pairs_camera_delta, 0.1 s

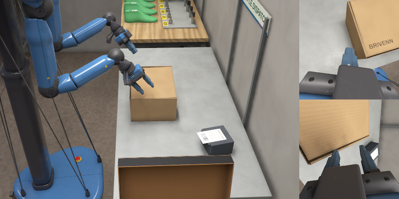R -15 -56 1678, 61 60 51, 79 -53 -31, 50. L -85 -273 1967, 61 76 23, -39 54 -75, 0. Base. Camera 1137, 1 -81 -59

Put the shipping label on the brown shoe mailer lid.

R: position x=+41 y=+24 z=-39 rotation rx=+0.3 ry=-0.2 rz=-3.2 | L: position x=+0 y=+0 z=+0 grip=+1 | base forward=+0 left=+0 turn_left=+0.0
